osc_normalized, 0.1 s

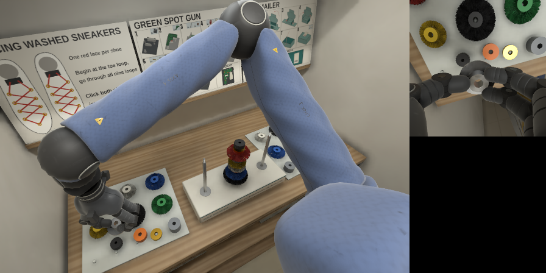R 519 206 954, 0 0 -100, -53 -85 0, 16, tips 0 -22 158, 15 17 160, -15 17 160. Base. Camera 152 131 1542, 61 -41 -68, -57 -82 -2

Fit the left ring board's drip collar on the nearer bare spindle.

[-0.014, -0.122, 0.073, 0.000, 0.003, 0.084, 0.98, 0.000, 0.000, 0.000, 0.000, 0.000, 0.000, 0.000, 0.000, 0.000, 0.000, 0.000, 0.000]
